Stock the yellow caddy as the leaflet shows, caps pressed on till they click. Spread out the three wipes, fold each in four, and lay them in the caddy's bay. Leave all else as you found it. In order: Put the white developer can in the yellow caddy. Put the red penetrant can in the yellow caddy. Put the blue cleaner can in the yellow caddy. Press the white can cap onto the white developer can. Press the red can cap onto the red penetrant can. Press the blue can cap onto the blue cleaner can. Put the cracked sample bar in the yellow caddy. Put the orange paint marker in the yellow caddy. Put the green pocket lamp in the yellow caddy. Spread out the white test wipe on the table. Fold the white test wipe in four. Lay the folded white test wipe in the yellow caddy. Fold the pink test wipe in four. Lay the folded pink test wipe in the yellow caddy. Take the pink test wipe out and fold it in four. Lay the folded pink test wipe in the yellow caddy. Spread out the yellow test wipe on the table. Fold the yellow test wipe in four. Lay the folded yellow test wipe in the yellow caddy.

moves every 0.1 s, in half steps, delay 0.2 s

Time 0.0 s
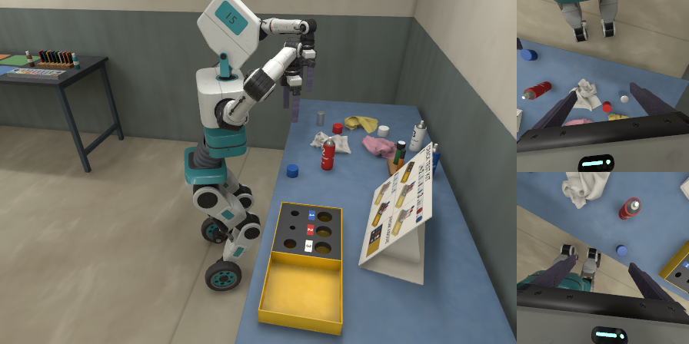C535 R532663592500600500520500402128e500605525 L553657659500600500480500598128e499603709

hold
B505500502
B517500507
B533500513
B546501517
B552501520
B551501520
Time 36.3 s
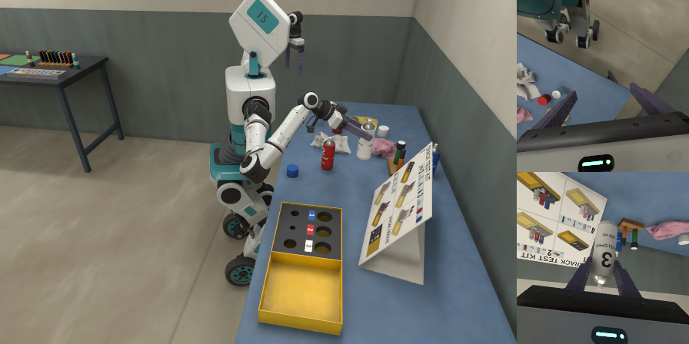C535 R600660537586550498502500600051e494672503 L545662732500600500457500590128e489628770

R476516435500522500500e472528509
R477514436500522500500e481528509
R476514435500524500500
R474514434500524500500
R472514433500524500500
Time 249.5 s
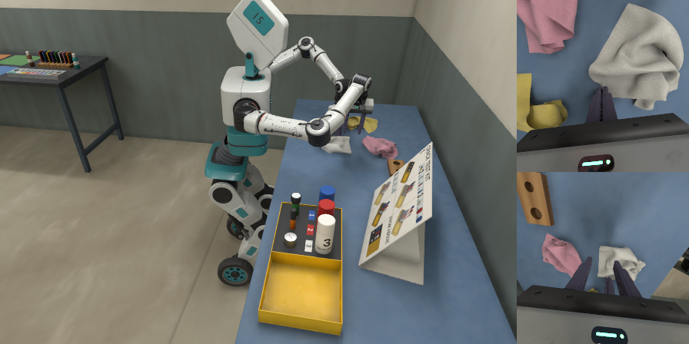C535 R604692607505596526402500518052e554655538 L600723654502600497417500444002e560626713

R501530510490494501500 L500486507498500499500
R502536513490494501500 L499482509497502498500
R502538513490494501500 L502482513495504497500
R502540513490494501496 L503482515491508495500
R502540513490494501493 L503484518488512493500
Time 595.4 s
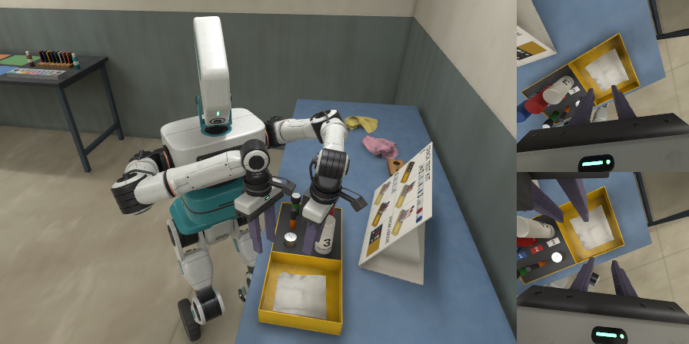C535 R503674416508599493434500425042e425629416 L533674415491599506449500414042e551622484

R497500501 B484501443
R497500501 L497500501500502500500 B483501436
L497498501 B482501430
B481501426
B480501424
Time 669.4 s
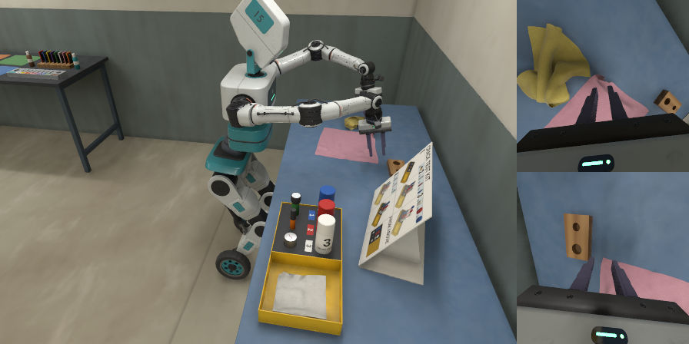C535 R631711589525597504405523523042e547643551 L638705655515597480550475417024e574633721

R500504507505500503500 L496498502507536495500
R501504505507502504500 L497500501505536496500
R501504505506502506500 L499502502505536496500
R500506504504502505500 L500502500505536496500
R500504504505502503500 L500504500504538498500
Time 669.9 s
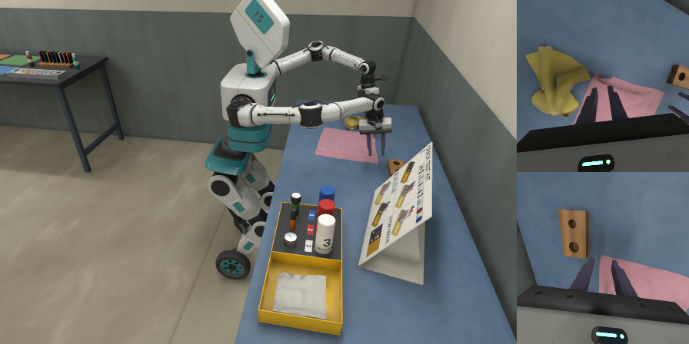C535 R630712590522597509405519525042e548645552 L637704656514597482518480404024e574634720

R500504504505502503500 L500504500502538497500
R501504503505502503500 L500502500503536495500
R501504505505502503500 L500504500503536495500e502500497
R502504504505502503500 L500502500502536497500
R501506505505502503500 L500502500504536498500
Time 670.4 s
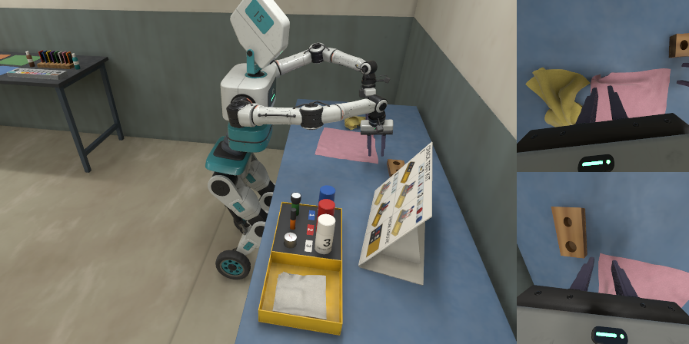C535 R630713591519597513405515527042e549646553 L637705656511598481485483403024e575636720

R500504504505502503500 L500504500505538496500
R501504503505502503500 L500504500503538495500
R501504503505502503500 L500502500502538497500
R501504505505500503500 L500504500502538497500
R501504505505500503500 L501504498503536495500
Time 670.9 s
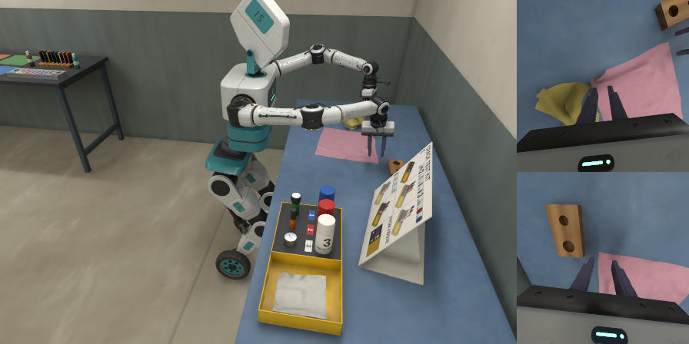C535 R631714593516597518405510530042e550649555 L637706656508598481448488415024e576638719

R501506503503502502500 L500506500501536494500
R501506503503502502500 L502508501499536495500
R501504503503502502500 L504510500498536496500
R500504504503502502500 L505510499497536494500
R500506504505502503500 L504512498495536493500
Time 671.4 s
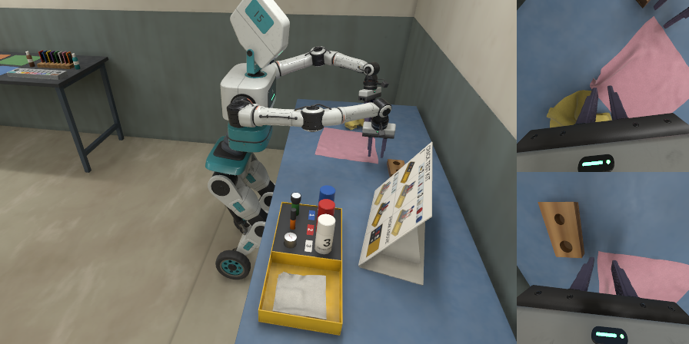C535 R631715594513597522405506531042e550650556 L637707656505598479421491439024e577641719

R501506503 L504512500494536494500
R501506503503502502500 L504512500494536494500
R501504503504502500500 L503512499497538494500
R501504503504502500500 L503510499497536494500
R501504503503500502500 L503512499495534493500
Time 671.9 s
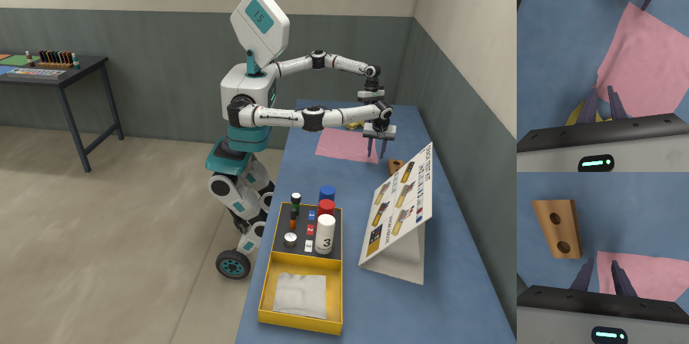C535 R631717595512596525406503533042e551652556 L638711656503596473405495470024e577645720

R502504504503500502500 L504512500494532494500
R501504503503502502500 L504510500496528495500
R499504502 L501506498498520496500
R500502500502500501500 L501502498499512497500
L500502500
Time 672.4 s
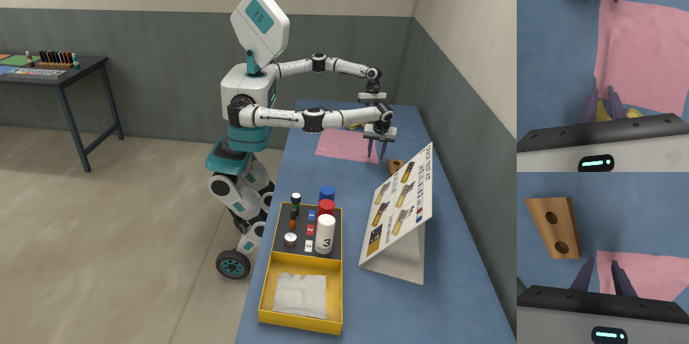C535 R631718595511595528406500534042e551653557 L639713656499595469400499500024e578649719

hold
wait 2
L500500500500500500540
L500500500500500500540
R500500500 L500500500500500500540
L500500500500500500540
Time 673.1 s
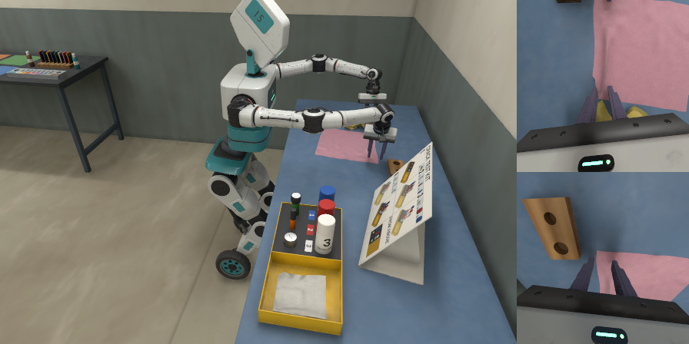C535 R631718595510595529406500534042e551653558 L639714655499595469400500504024e578649719

L500500500500500500533
hold
hold
hold
hold
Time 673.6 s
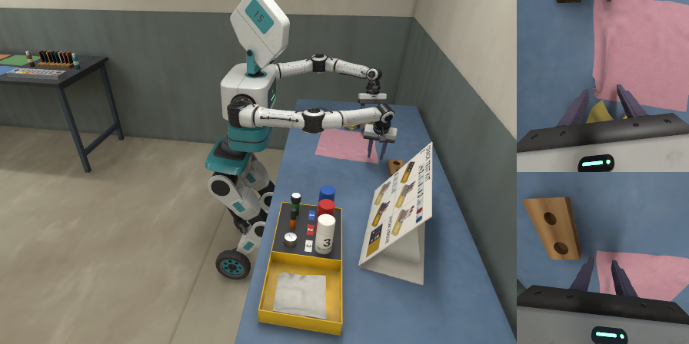C535 R631718595510595529406500534042e551653558 L639714655499595469400500504069e578649719

hold
L502502501500500500482
R500502500 L502504501
R500504500 L503508499
R500504500 L505512499
R502504501 L507516500
R503504499 L507516500
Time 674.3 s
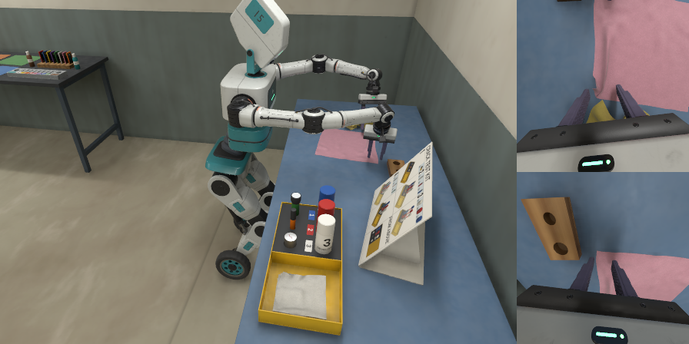C535 R631719595510595529406500534042e551654558 L640715656499595469400500504051e578650718

R503504499 L506514501
L504512500
R500502500 L504508500
L502504501
hold
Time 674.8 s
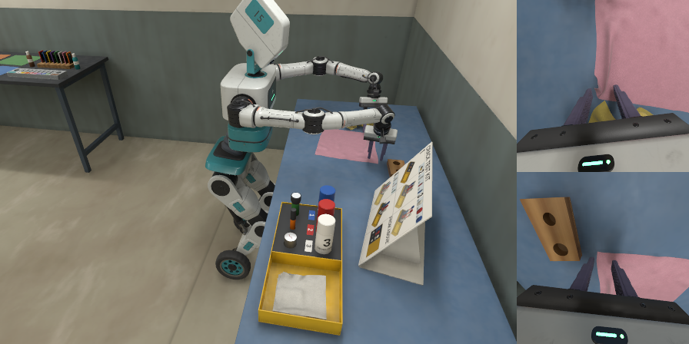C535 R632720595510595529406500534042e552654558 L642719656499595469400500504051e579652717

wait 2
R500502500 L500502500
R500506500 L500506500
R500510500 L500510500
R500510500 L500512500
R500510500 L500512500
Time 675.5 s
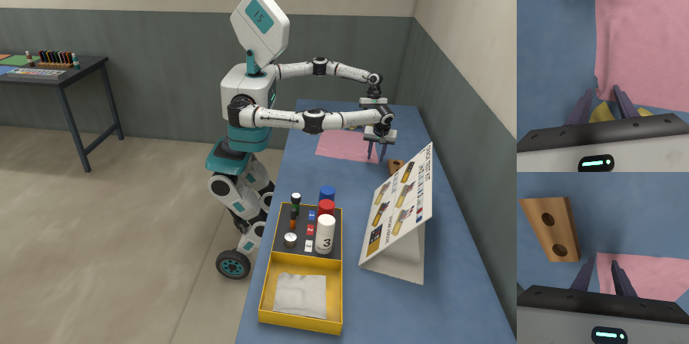C535 R632721595510595529406500534042e552655558 L642720656499595469400500504051e579652717

R500512500 L500512500
R500510500 L502510501
L502506501
L500504500
hold
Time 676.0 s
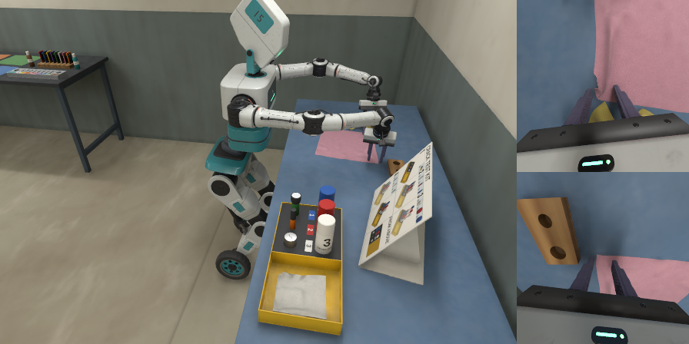C535 R632723595510595529406500534042e552656558 L642723656499595469400500503051e579654717

hold
R500506500500500500490 L500504500500500500487
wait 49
R500506500500500500490 L500504500500500500490
L500504500500500500490
L503504499500500500490
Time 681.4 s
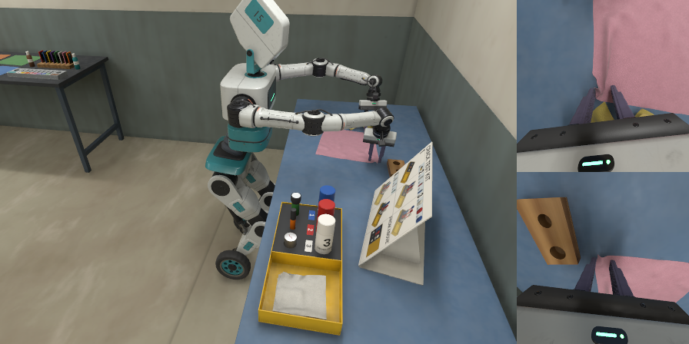C535 R632723595510595529406500534032e552656558 L641723656499595469400500503038e579654717

hold
R501506498500500500497 L500504500
L500504500500500500496
hold
hold
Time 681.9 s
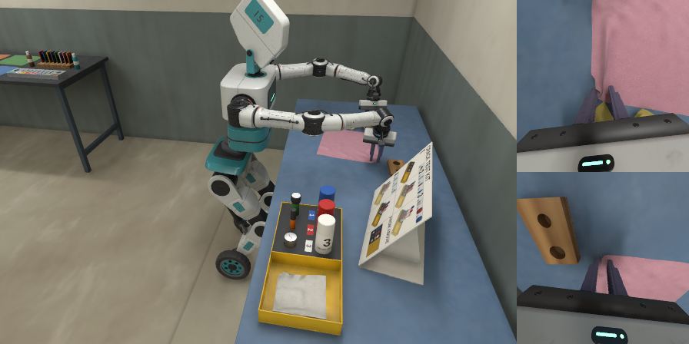C535 R631723596510595530406500534019e552656558 L642723656499595469400500503024e579654717

R500506500498500499490 L500504500500500500490
L500504500500500500490
L500504500500500500497
hold
hold
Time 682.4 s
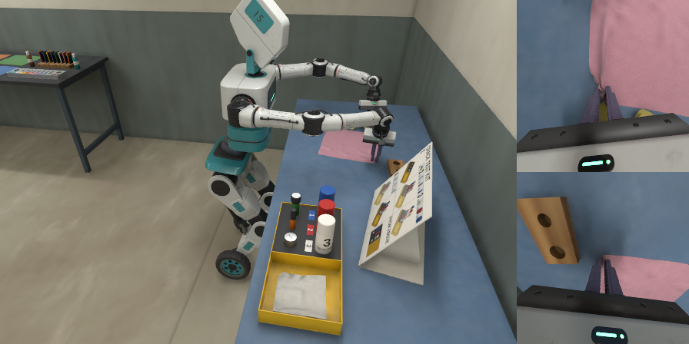C535 R631723596511595529406500534009e551656558 L641723656499595469400500503012e579654717

R501506498500500500495 L502504501502500501494
L502504501502500501494
hold
hold
hold
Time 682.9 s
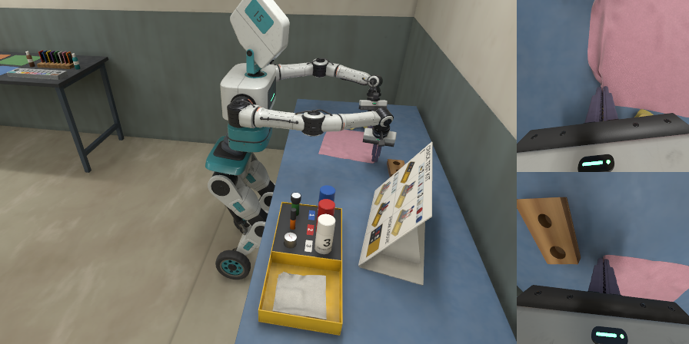C535 R632723595511595529406501534002e551656557 L642723656499595469400500503003e579654716

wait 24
R500506500499500502500
hold
hold
hold
hold
hold
hold
hold
hold
hold
hold
hold
hold
hold
hold
hold
hold
hold
hold
hold
hold
hold
hold
R498502499 L500500500
R497496501 L497494501
R492486502 L493486500
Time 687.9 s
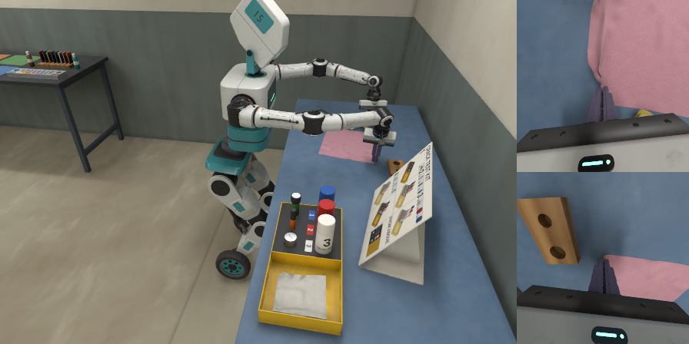C535 R631722595511595529406500534002e551656558 L641723656499595469400500503003e579654716

R489476503 L490476501
R486468504 L487470502e494474515
R482464503 L483466502e491474520
R476460502 L476464502
R470456503500498500500 L473464503
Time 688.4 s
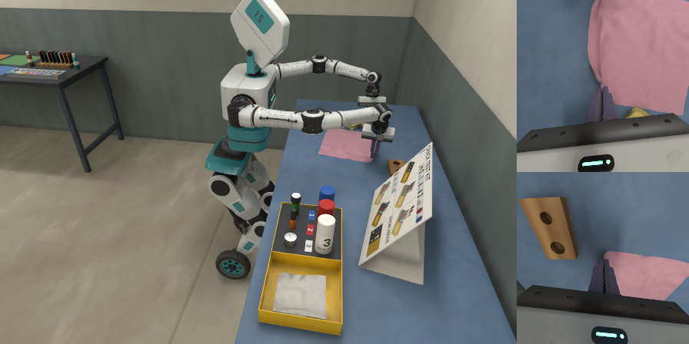C535 R628716596511595529406500534002e549652553 L638716656499595469400500503003e578649720

R466454503499496502500 L468462502
R466452503 L466462503502502501500
R465452505499498502500 L468460502
R463454504 L468460502502500501500
R464452502500496500500 L466462503
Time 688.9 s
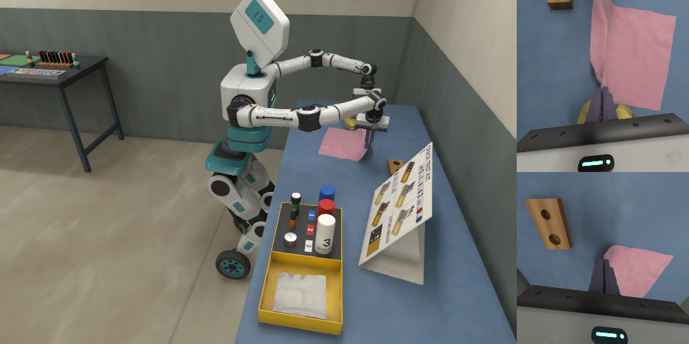C535 R619703597510596528405500533002e545645546 L630705657499595470400500504003e575643727

R464452502499496502500e481466484 L464462502
R463454504499496502500e483470485 L464460502502498501500
R463452504499496502500e481476484 L464460502
R462452501499494502500 L463460499
R461452500 L463460499502498501500
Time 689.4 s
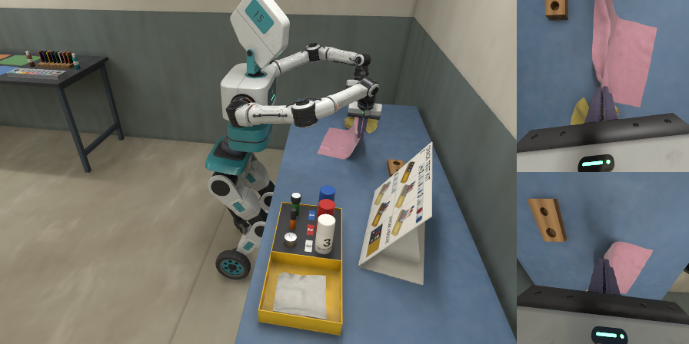C535 R609690598509596527404500530002e540637541 L620694657499596472400500503003e571637733

R461452503497496501500 L462460501503498499500
R464452502497496501500 L462458501
R464452502499494502500 L464460502502498501500
R464454502499494502500 L465462500
R467456501499496502500 L468462500502500501500
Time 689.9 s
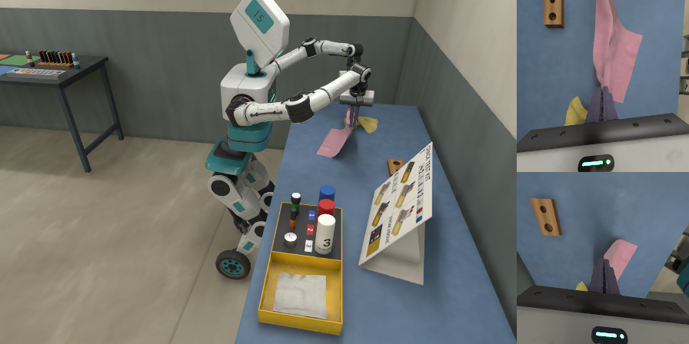C535 R599676598507596526403501525002e535631538 L610683658500596473400501501003e567632736

R469458501 L469462501502500501500
R475462499499498502500 L473466498
R479466500 L479468497e489478498
R483468497 L481470496
R486468496 L483470497
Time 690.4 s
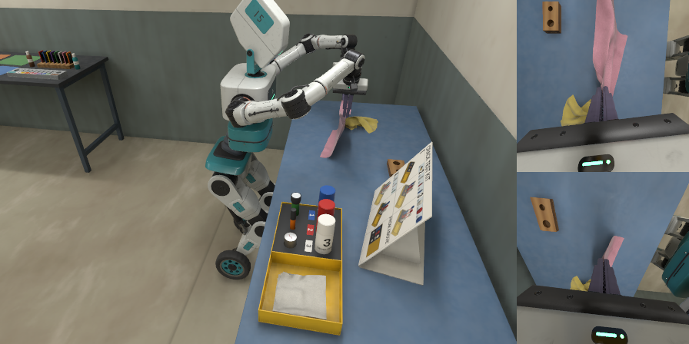C535 R591665598506597525403500523002e531626537 L602673657500597474400500500003e565627737

R486468496e489478503 L482470499
R487468499e489480503 L483472497
R487472499 L483474497
R489478498 L488478497
R494484499 L491486499
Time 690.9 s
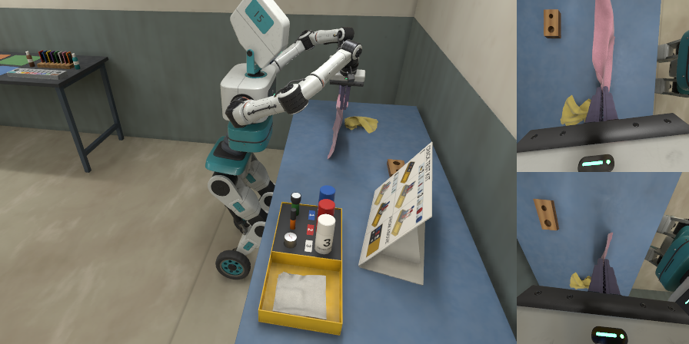C535 R587657597506597525403500523002e529622538 L598665657500597474400500500003e563623737

R497492498 L496492500
R498496499
hold
hold
L500500500
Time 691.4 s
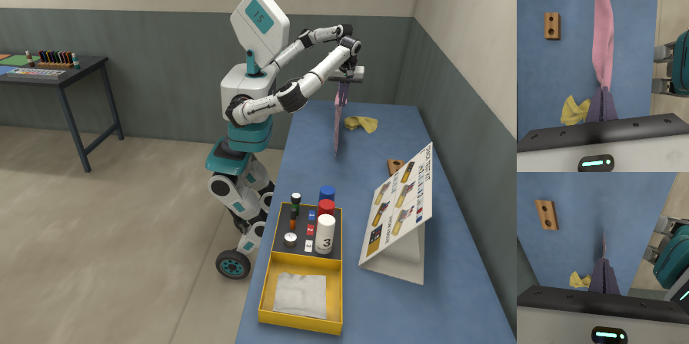C535 R586654597506597525403500523002e528621538 L596663656500597474400500501003e562622737

hold
hold
hold
hold
hold
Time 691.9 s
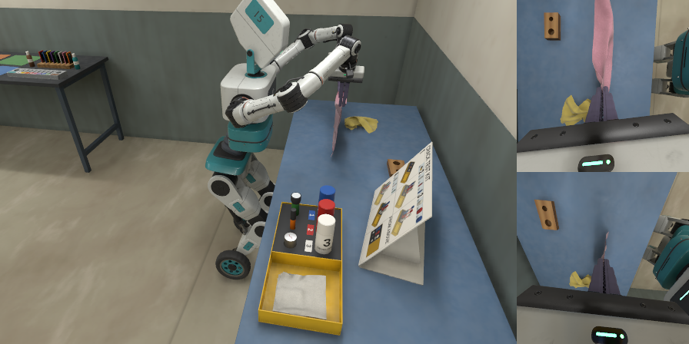C535 R586654597506597525403500523002e528621538 L596663656500597474400500501003e562622737

hold
hold
R497506501 L497504501
R493510500 L493510500
R490516501 L490516501
R486520504 L487520502
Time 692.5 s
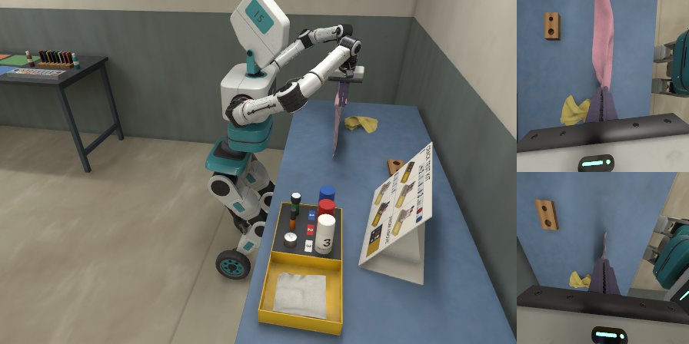C535 R585655597506597525403500523002e528621537 L596664656500597474400500501003e562622737

R485524503 L484524504
R482526503 L481528505
R480528502 L482530503
R479530504 L482530503
R477530503 L477528503
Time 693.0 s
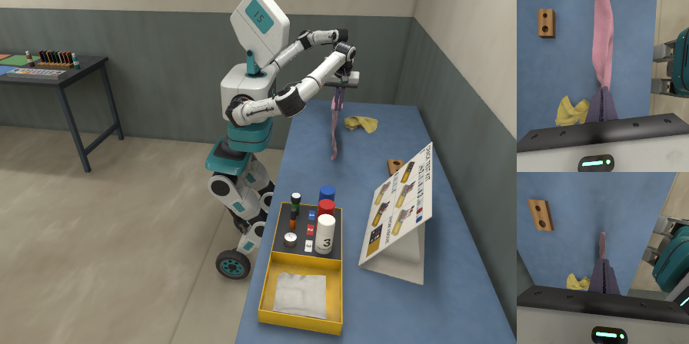C535 R581661598506597525403500523002e526624533 L592670657500597474400500500003e561625741

R475530504 L474530505
R472532504 L473532507
R471532506 L471532506
R469532505 L469532505
R469532505 L469532505e491506516
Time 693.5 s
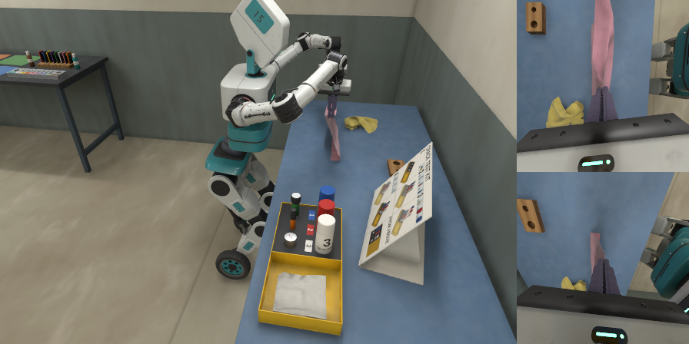C535 R574670599506597525403500523002e523628528 L585679659500597474400500500003e560629746

R469534505 L469532505e489502515
R468534507 L468532507e492508514
R468534507 L468532507
R469532505 L469532505
R469532505e485506489 L469532505
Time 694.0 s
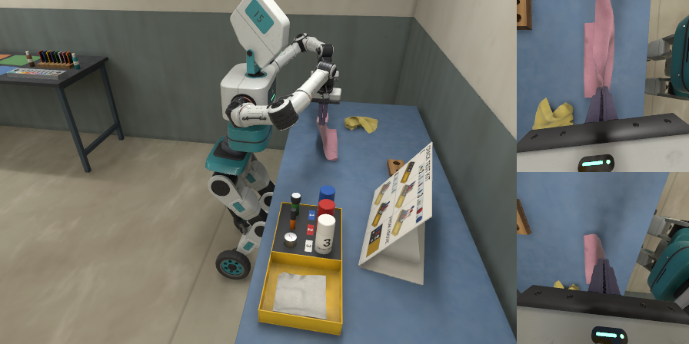C535 R566679601506597525403500523002e519632523 L576688660500597474400500501003e558631750

R469534505e485504489 L468534507
R469534505 L468534507
R466534506 L466534506
R467534504 L469532505
R469532505 L469532505
